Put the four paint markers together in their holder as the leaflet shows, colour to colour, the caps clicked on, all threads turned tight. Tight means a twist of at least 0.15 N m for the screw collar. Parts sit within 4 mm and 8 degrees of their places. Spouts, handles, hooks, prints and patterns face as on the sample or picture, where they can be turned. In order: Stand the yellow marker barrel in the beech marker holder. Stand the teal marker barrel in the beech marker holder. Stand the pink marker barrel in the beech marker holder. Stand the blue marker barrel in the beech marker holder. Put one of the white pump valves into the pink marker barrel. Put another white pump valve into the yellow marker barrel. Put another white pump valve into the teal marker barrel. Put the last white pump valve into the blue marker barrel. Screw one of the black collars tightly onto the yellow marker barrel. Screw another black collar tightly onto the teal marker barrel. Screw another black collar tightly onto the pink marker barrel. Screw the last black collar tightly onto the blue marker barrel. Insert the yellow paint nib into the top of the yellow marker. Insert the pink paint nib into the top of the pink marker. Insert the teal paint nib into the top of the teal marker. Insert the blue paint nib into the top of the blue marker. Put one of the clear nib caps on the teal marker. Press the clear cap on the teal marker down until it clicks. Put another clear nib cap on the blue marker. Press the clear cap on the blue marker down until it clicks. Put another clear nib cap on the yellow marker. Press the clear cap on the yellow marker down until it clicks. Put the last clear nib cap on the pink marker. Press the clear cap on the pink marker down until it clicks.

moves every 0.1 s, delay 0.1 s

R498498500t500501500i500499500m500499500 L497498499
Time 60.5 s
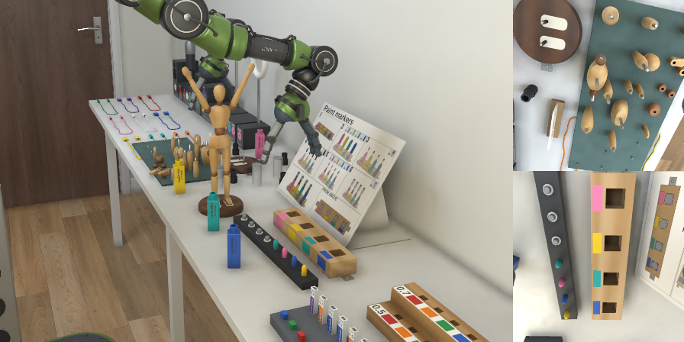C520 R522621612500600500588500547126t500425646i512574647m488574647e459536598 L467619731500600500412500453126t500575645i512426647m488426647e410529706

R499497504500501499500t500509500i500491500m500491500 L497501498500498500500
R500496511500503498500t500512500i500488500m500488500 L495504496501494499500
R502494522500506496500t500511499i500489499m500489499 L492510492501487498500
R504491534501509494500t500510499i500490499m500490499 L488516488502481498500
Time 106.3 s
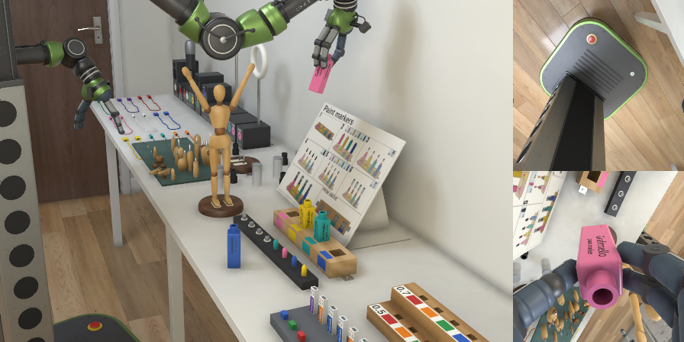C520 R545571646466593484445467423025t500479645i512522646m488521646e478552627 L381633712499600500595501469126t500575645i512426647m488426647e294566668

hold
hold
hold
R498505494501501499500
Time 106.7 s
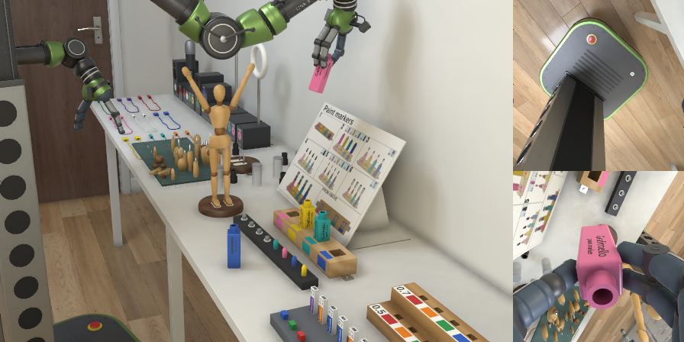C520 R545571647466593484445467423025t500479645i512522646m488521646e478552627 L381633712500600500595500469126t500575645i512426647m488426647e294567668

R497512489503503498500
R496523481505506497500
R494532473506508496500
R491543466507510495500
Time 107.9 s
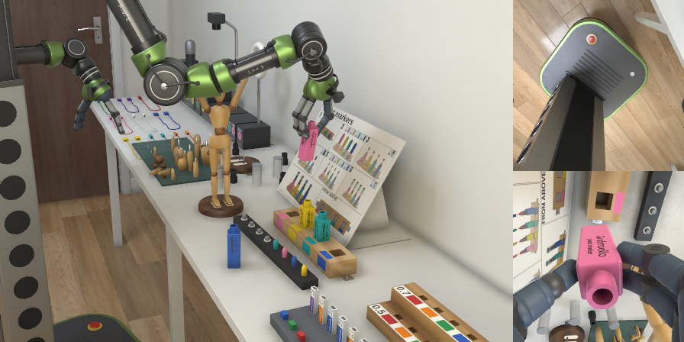C520 R533616624485599503417489445025t500479645i512522646m488521646e443579613 L381633712499600500595500469126t500575645i512426647m488426647e294567668

R474563487495514492500
R479558490496512493500
R484551493496510495500
R490540496497507496500
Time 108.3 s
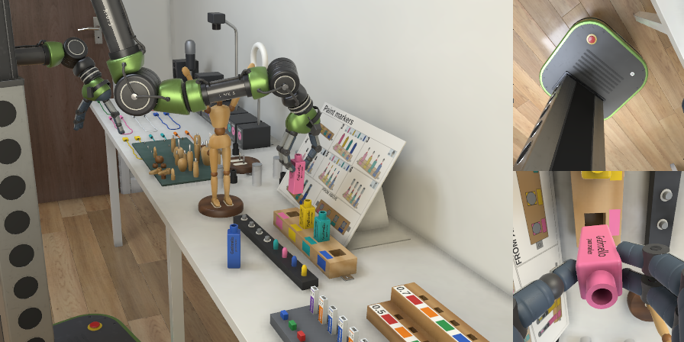C520 R527633621492600500410493457025t500479645i512521646m488521646e431583613 L380633712500600500595500469126t500575645i512426647m488426647e294567668

R494529499
R497517500
hold
R499502500
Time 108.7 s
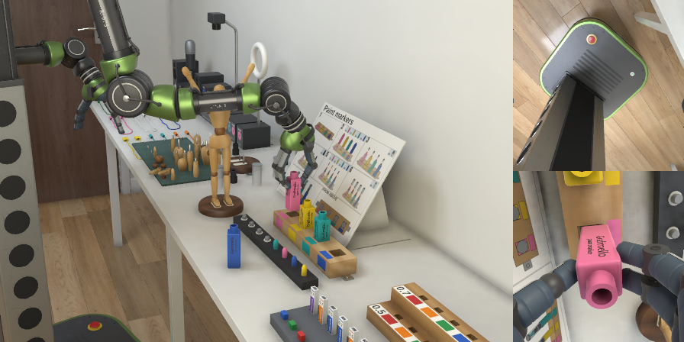C520 R525643620495600498408494461025t500479645i512521646m488521646e425584613 L381633712500600500595500469126t500575645i512426647m488426647e294567668

hold
hold
R500500501
R500500502
R501501503
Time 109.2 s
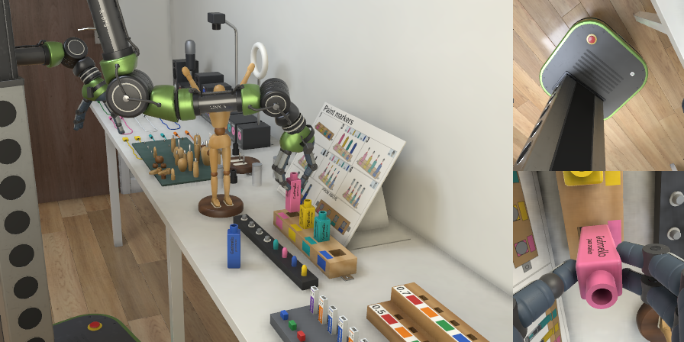C520 R525643620495600498408494461025t500479645i512521646m488521646e425584613 L380633712500600500595500469126t500575645i512426647m488426647e294567668

R501502504
R501503504
R501503503
R500504502
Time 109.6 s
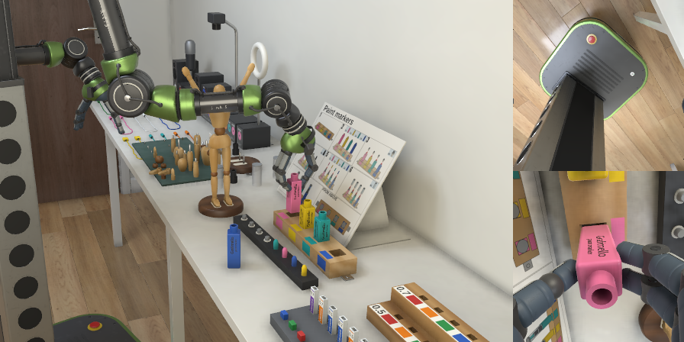C520 R526644621495600498408494461025t500479645i512521646m488521646e426584613 L380633712500600500595500469126t500575645i512426647m488426647e294567668

R500506501
R499509501
R499512500
R499515500
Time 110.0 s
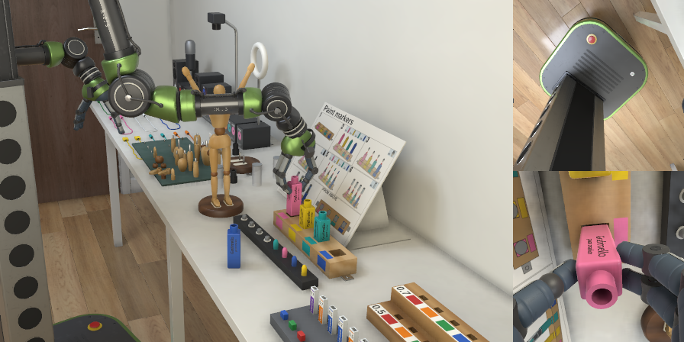C520 R526647622495600498408494461025t500479645i512521646m488521646e427584614 L380633712500600500595500469126t500575645i512426647m488426647e294567668

R499517500
R499517500
R499515500
R499512500
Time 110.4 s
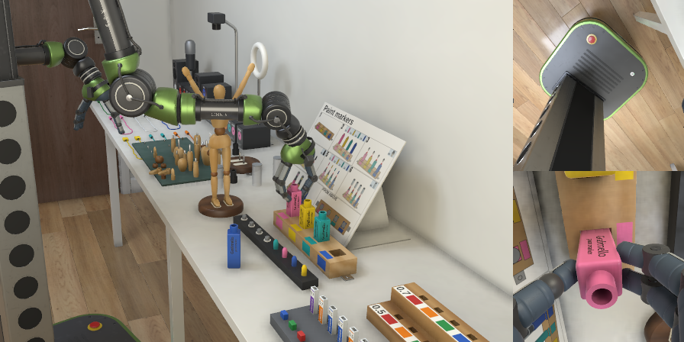C520 R526652622495600498408494461025t500479645i512521646m488521646e427583614 L380633712500600500595500469126t500575645i512426647m488426647e294567668

R499509500
hold
hold
hold
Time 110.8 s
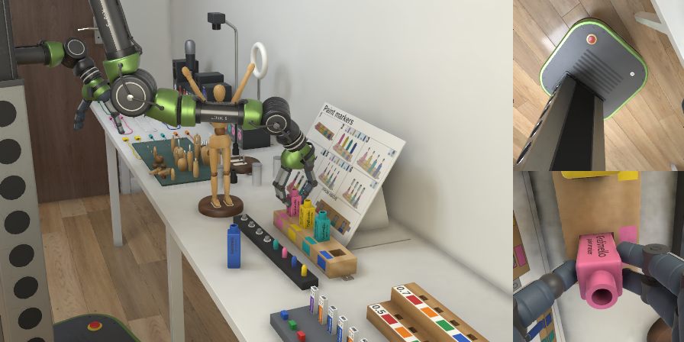C520 R526655622495600498408494461025t500479645i512521646m488521646e428583614 L380633712500600500595500469126t500575645i512426647m488426647e294567668

Rt500508498i500492498m500492498
Rt500503499i500497499m500497499
Rt500499500i500501500m500501500
Rt500498500i500502500m500502500
Rt500497500i500503500m500503500
Rt500496500i500504500m500504500
Rt500495500m500504500
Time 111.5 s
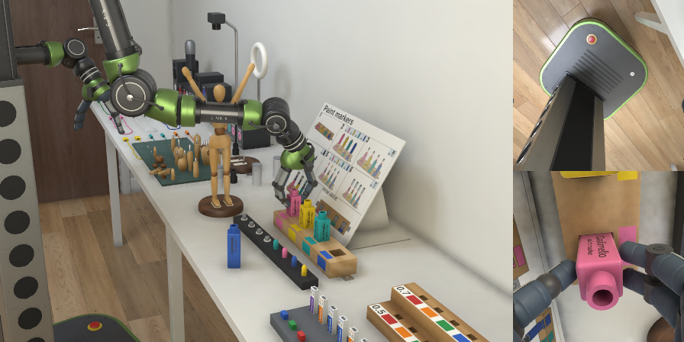C520 R526655622495600498408494461031t500476645i512524646m488524646e427583614 L380633712500600500595500469126t500575645i512426647m488426647e294567668

Ri500503500m500503500
hold
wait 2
R500491500t500496500i500503500m500504500
R500482499
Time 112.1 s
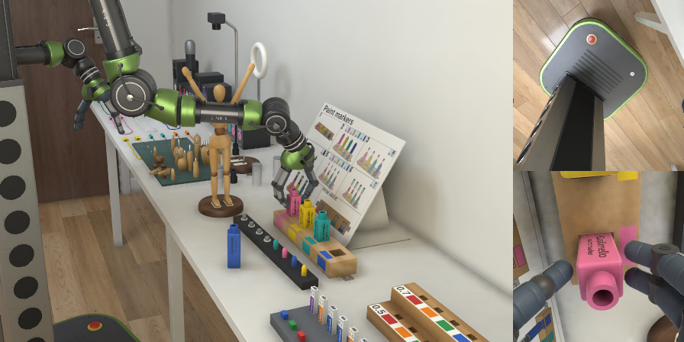C520 R526655622495600498408494461039t500472645i512528646m488527646e427583614 L380633712500600500595500469126t500575645i512426647m488426647e294567668

R499468498501501500500
R495460494501502500500m500501500
R486457482501505500500
R475461467500508500500
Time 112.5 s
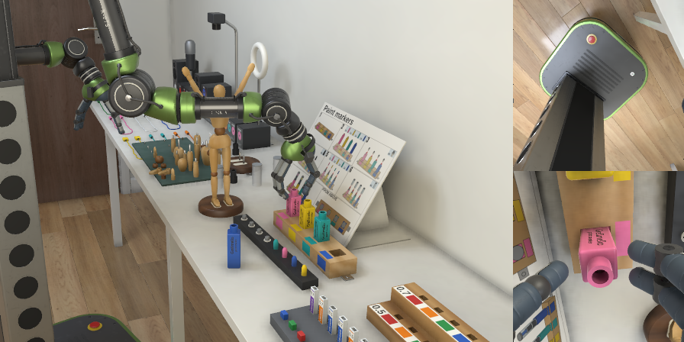C520 R526647621495600499408495462046t500468645i512530646m488531646e426584613 L381633712500600500595500469126t500575645i512426647m488426647e294567668

R466470454500510500500
R461478446500511500500
R459485443500511500500
R458490442500510501500
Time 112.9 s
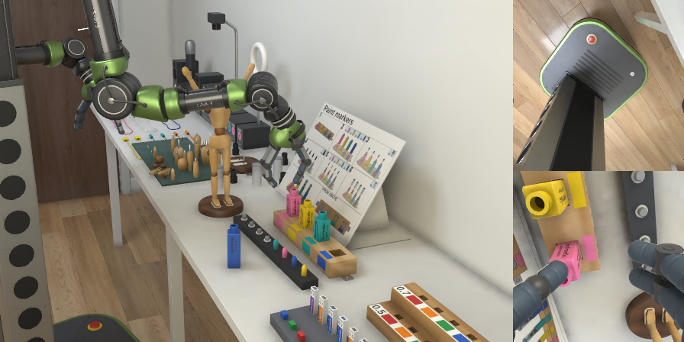C520 R517637609495600500404495471046t500468645i512530646m488531646e417585612 L380633712500600500595500469126t500575645i512426647m488426647e294567668

R458494442500510501500
R457496443499510501500
R457500443499511501500
R458504445499511501500
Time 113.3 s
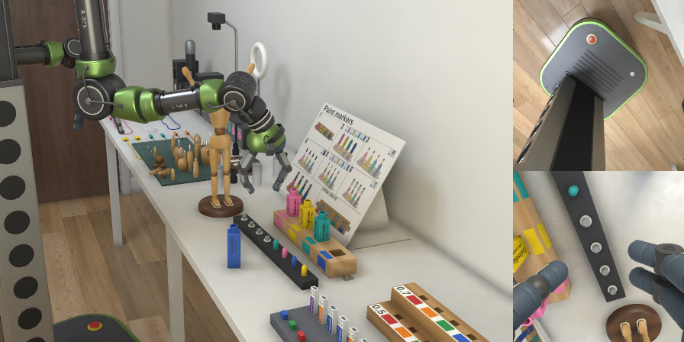C520 R502634588495600501401495484046t500468645i512530646m488531646e405586614 L380633712500600500595500469126t500575645i512426647m488426647e294567668

R464512452499511500500
R470519462499510500500
R481522475
R490521488
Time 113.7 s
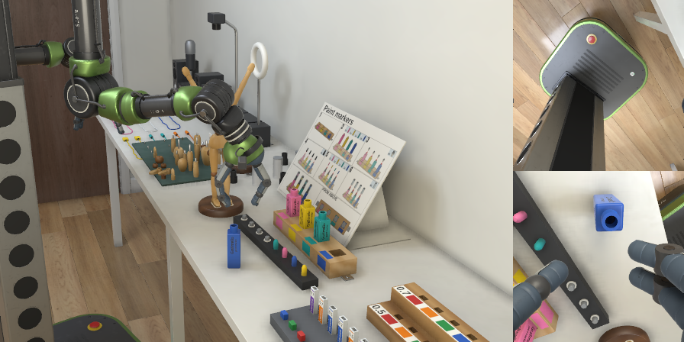C520 R491637574495600501400495495046t500468645i512530646m488531646e402585616 L380633712500600500595500469126t500575645i512426647m488426647e294567668

R497514496
R499508499499501500500
hold
hold
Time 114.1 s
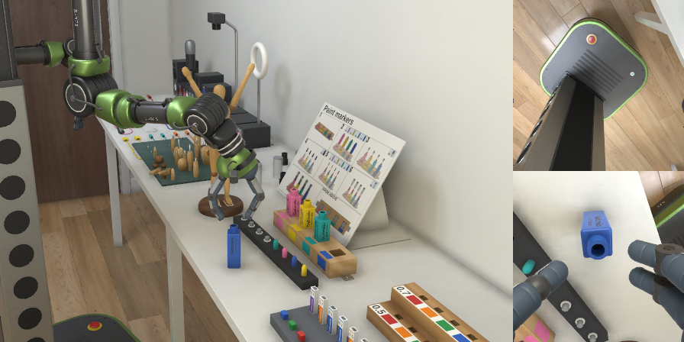C520 R489642571495600501400495498046t500468645i512530646m488531646e401585617 L380633712500600500595500469126t500575645i512426647m488426647e294567668

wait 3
R500500501
R501500501
hold
hold
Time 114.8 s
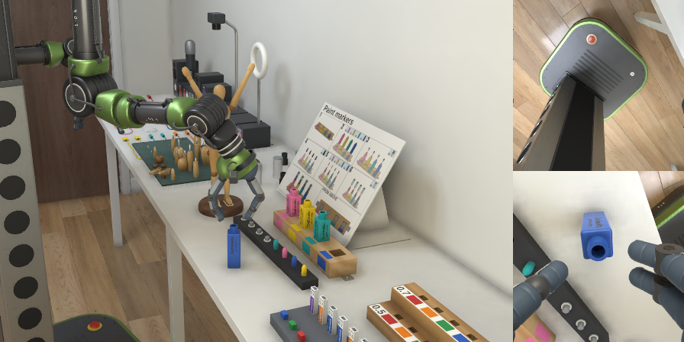C520 R489643571495600500400495498046t500468645i512530646m488531646e401585617 L380633712500600500595500469126t500575645i512426647m488426647e294567668

hold
R500500499
R500501498
R500503497500501500500
R500504497
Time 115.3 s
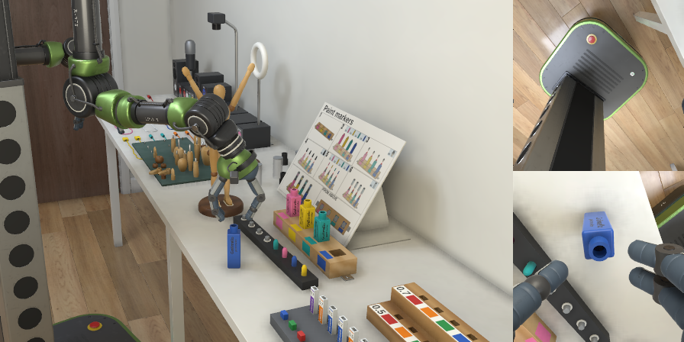C520 R489643571495600500400495498046t500468645i512530646m488531646e402585617 L380633712500600500595500469126t500575645i512426647m488426647e294567668

R499505498
R499506499
R499508500
R499511501
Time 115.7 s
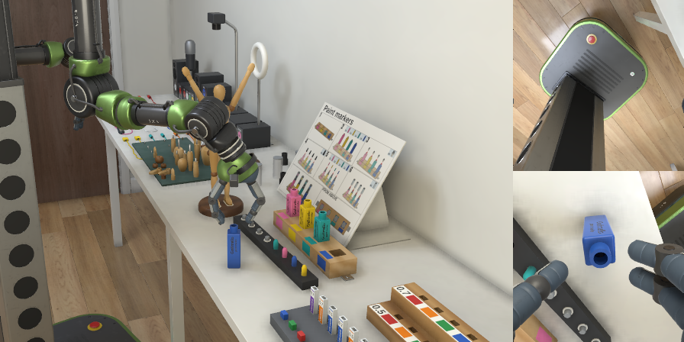C520 R489645570495600500400495499046t500468645i512530646m488531646e402585616 L380633712500600500595500469126t500575645i512426647m488426647e294567668

R500513501
R500515501
R500517500
R499518500
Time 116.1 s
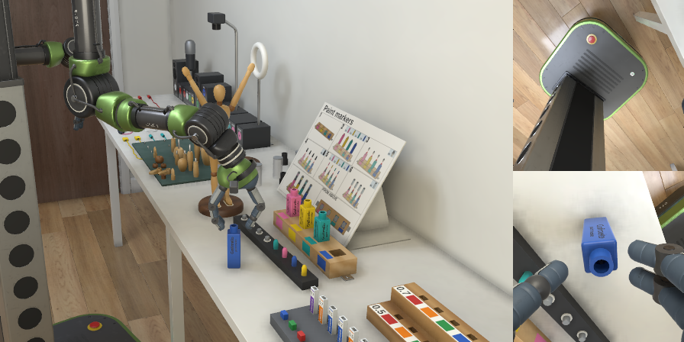C520 R489649570495600500400495499046t500468645i512530646m488531646e402585616 L380633712500600500595500469126t500575645i512426647m488426647e294567668

R499516500
R499514500
R500511500
R500508500
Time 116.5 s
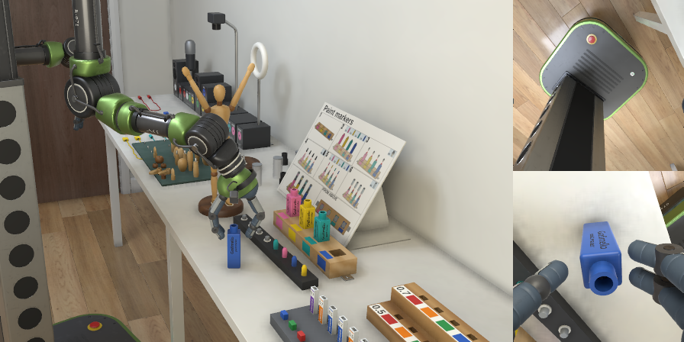C520 R489654570495600500400495499046t500468645i512530646m488531646e402585616 L380633712500600500595500469126t500575645i512426647m488426647e294567668

R500505500
hold
hold
hold
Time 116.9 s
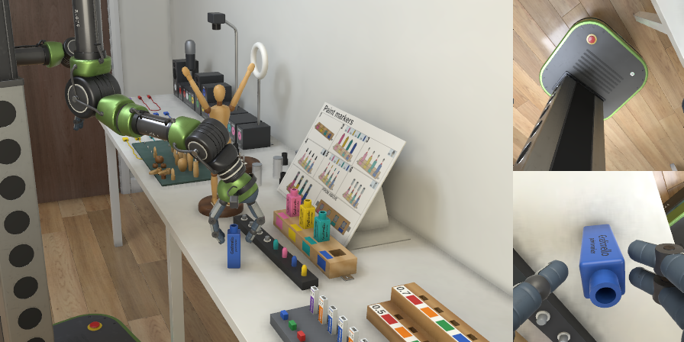C520 R489656570495600500400495499046t500468645i512530646m488531646e403586616 L380633712500600500595500469126t500575645i512426647m488426647e294567668

Rt500503500i500496500m500496500
Rt500511500i500489500m500488500
Ri500489500m500488500
Ri500494500m500497500
Ri500497499m500497499
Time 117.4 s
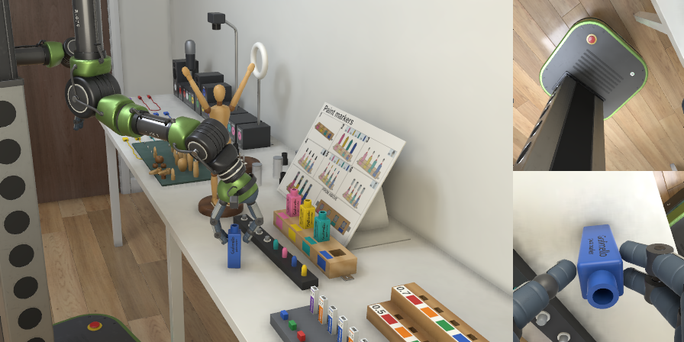C520 R489656570495600500400495499029t500476645i512522646m488522647e403586616 L380633712500600500595500469126t500575645i512426647m488426647e294567668

Rt500507498i500495498m500494498
Rt500511496i500491497m500490497
Rt500511496
Rt500512496i500490497m500490497
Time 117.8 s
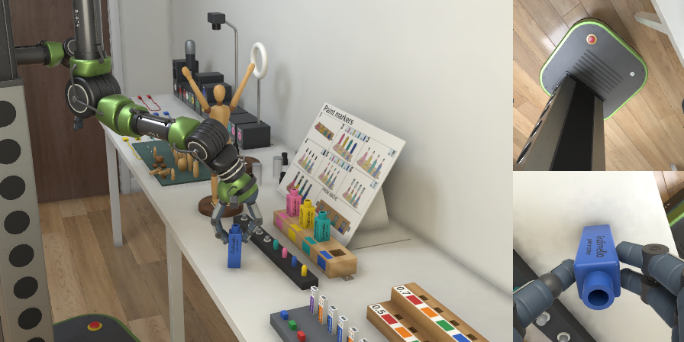C520 R489656570495600500400495499026t500478645i512521646m488521646e403586616 L380633712500600500595500469126t500575645i512426647m488426647e294567668

hold
hold
R501492500
R505484500500499500500
R516474499500496500500
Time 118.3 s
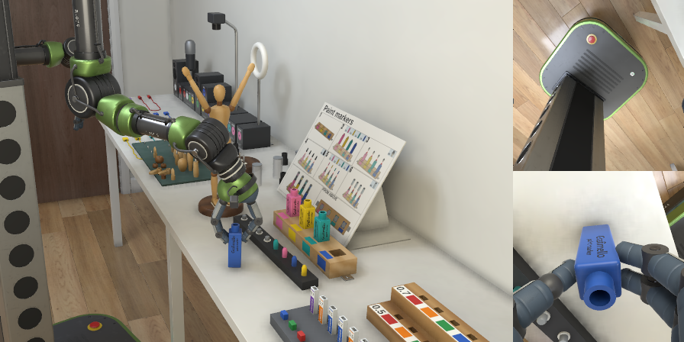C520 R489656570495600500400495499025t500479644i512521646m488521646e403586616 L380633712500600500595500469126t500575645i512426647m488426647e294567668

R528469498501493500500
R543467497501490499500
R554469497501489499500
R563472497500489499500
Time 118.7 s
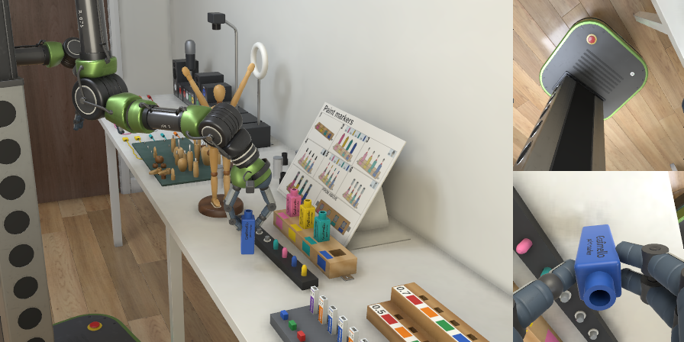C520 R498646569495600500401495491025t500479644i512521646m488521646e408586612 L380633712500600500595500469126t500575645i512426647m488426647e294567668

R567475497500489499500
R569479497500489499500
R569482497501489499500
R569487498501489499500
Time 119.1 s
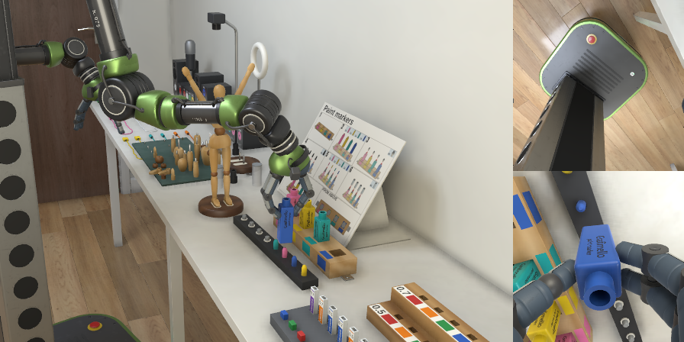C520 R520639568496600500402496479025t500479644i512521646m488521646e425583604 L380633712500600500595500469126t500575645i512426647m488426647e294567668

R568493499500488499500
R560503499500489499500
R549511500500490499500
R530517500500493499500
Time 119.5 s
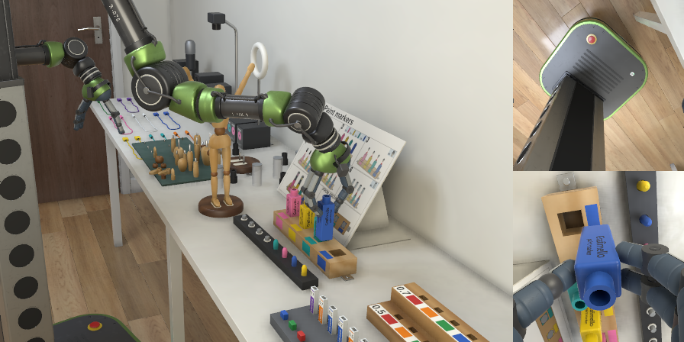C520 R542638567496600500406496467025t500479644i512521646m488521646e446575596 L381633712500600500595500469126t500575645i512426647m488426647e294567668

R515517500
R504513500
hold
hold
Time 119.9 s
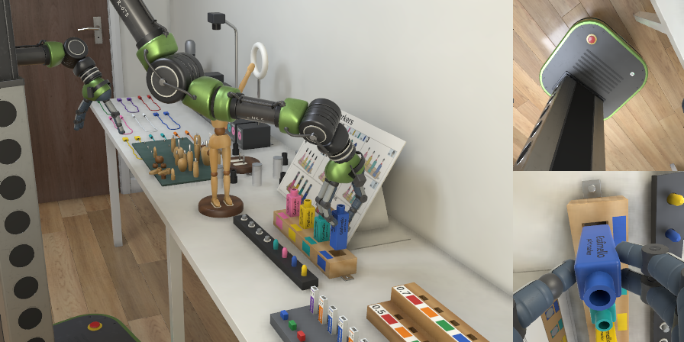C520 R548643567496600500408496462025t500479644i512521646m488521646e455570593 L381633712500600500595500469126t500575645i512426647m488426647e294567668

hold
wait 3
R498498501
hold
hold
